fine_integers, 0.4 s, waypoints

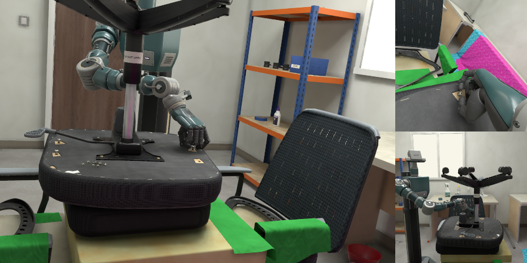R 372 408 817, 2 8 -100, 17 98 9, 4, tips 12 33 106, 25 58 108, 6 45 76, -10 41 69, -21 40 61. Camera 1526 888 1144, -91 -37 -21, -40 91 11
37245,40762,81650,2693,31137,1351,389,1240,3259,10612,2500,5832,10787,642,4464,7592,-977,4061,6851,-2115,4016,6111

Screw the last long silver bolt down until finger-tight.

37255,40755,81658,2695,31135,1346,0,1348,3999,10514,2330,4950,10600,642,4467,7518,-977,4064,6865,-2073,4022,6033
